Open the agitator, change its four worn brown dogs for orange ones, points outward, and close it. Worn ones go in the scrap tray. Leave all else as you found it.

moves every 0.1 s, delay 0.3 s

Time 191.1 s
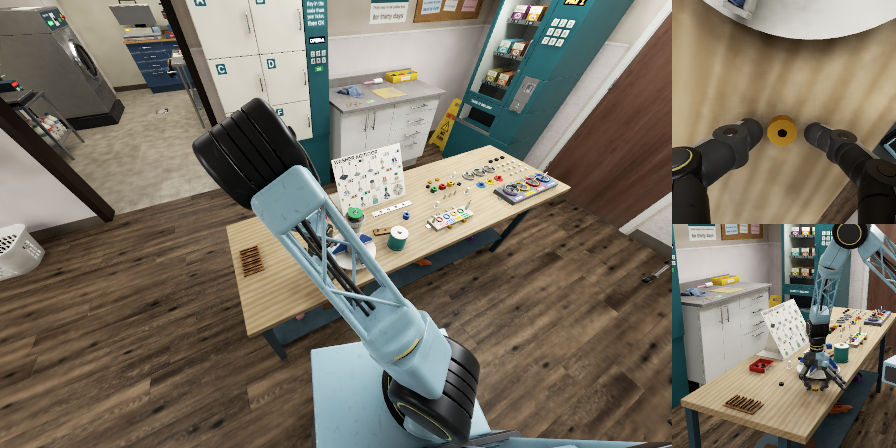C547 R485713372500600500572499431037t500469676i530625657m500529678r470625657e472541320

R501500500t500505500m500495500
Rt500505500m500495500
Rt500505500m500495500
Rt500505500m500495500
Rt500503499i500499501m500495498r500499501
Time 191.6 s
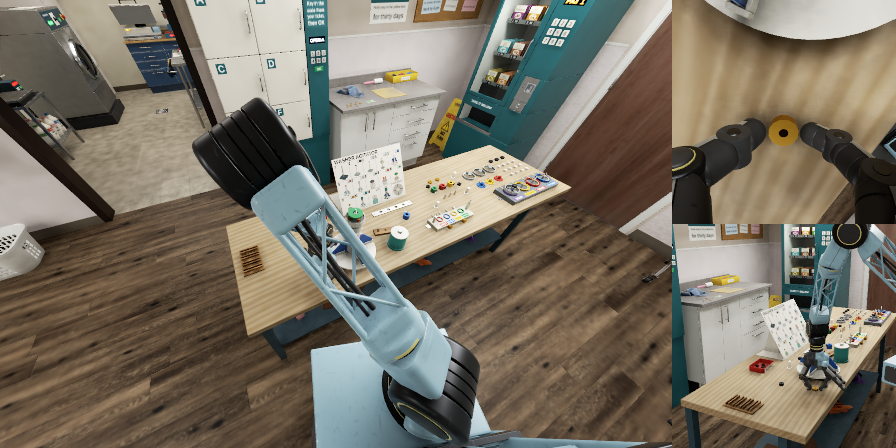C547 R485713372500600500572499431029t500472676i530625657m500524678r470625657e472541320

Rt500507497i500496503m500488495r500495504
Rt500512495i500492507m500481492r500493506
Ri500493506r500493506
R500498500t500513496i500492506m500482493r500492506
R500497500i500492506r500492506
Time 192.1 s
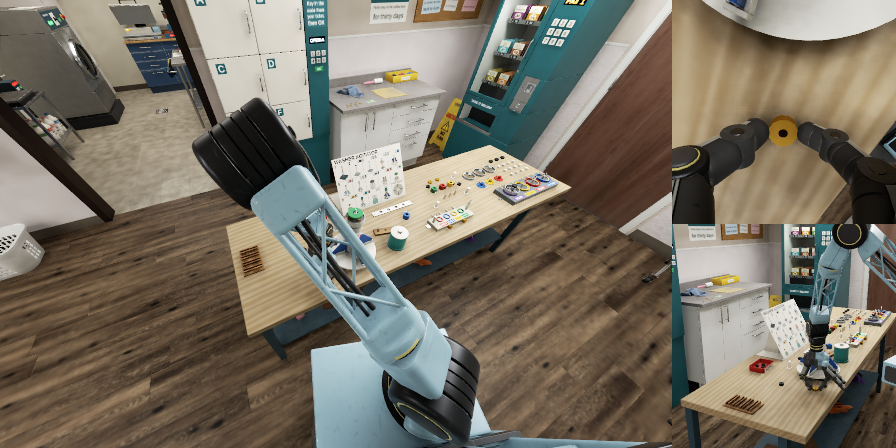C547 R485713372500600499572499431024t500474676i530624658m500521678r470624658e472541320

R500497500i500492506r500492506
Ri500492505r500492505
Rr500492505
hold
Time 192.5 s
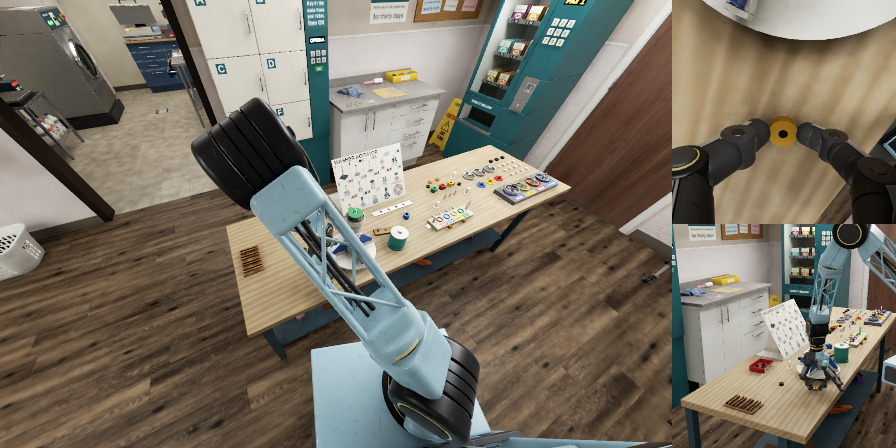C547 R485713372501600499572499431022t500475675i530615665m500521678r470615665e472541319

R500498500i500495503r500493504
R500487499i500493504
R500473499500499500500
R501462500r500497501
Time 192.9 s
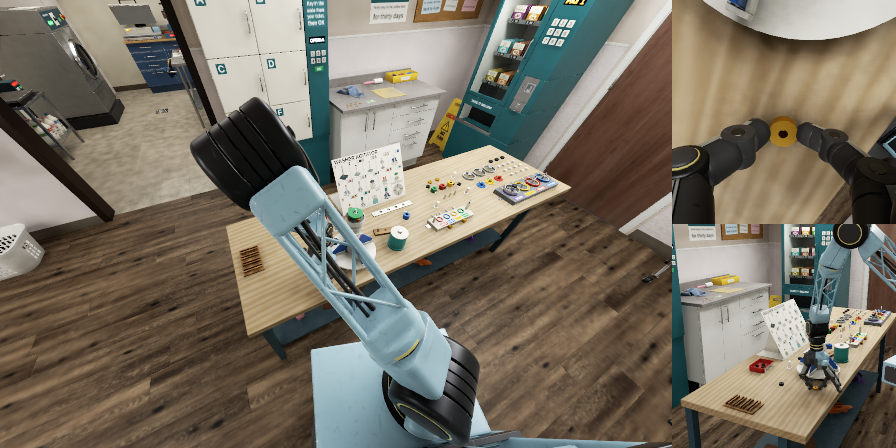C547 R485712372501600499572499431022t500475676i530606671m500521678r470605671e472541319

R502456501500496500500
R504449503500485500500i500498500r500497501
R506443505500474500500r500496502
R508439507500467500500i500498501
